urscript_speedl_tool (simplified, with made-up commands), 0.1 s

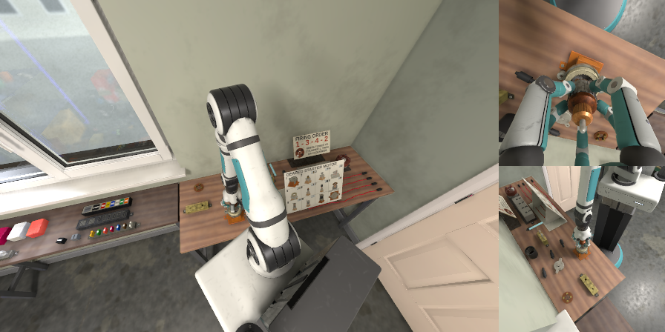R -88 856 442, -1 100 0, -96 -1 29, 46, tips 0 -31 147, 31 -9 147, 18 25 147, -17 25 147, -29 -9 146. Base. Camera 1008, 0 76 64, 100 0 0

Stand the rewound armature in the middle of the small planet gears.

speedl(in_tool([0.003, 0.000, -0.019, 0.00, 0.00, 0.00]), a=5)
rq_move(180)
set_thumb([0.000, -0.022, 0.005])
set_index([0.028, -0.017, 0.005])
set_middle([0.011, 0.015, 0.005])
set_ring([-0.020, 0.021, -0.001])
set_little([-0.030, -0.018, 0.005])
set_base([0.000, 0.000, 0.00])
